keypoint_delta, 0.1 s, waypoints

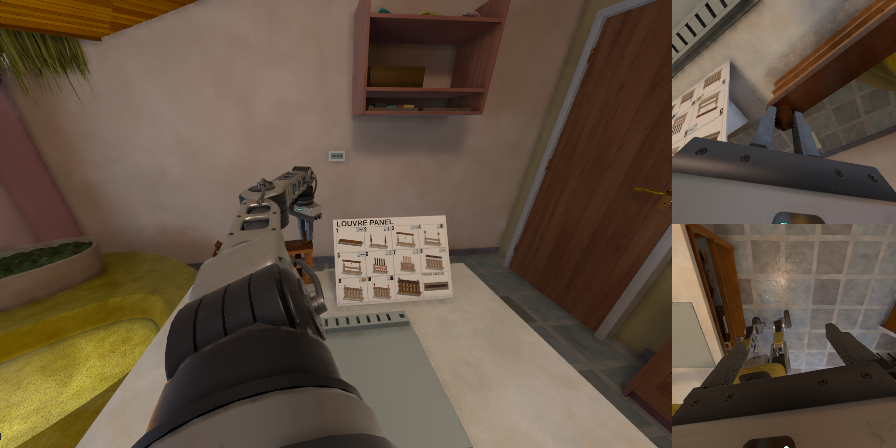R 337 176 -209, 0 100 0, 32 0 -95, 110. L -104 369 697, 0 100 0, -79 0 62, 23. Base. Head 71 25. Camera 587, 0 42 91, 100 0 0

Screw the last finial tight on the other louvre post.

R500500500 L500501500522499508480499492 B500500500 E495500
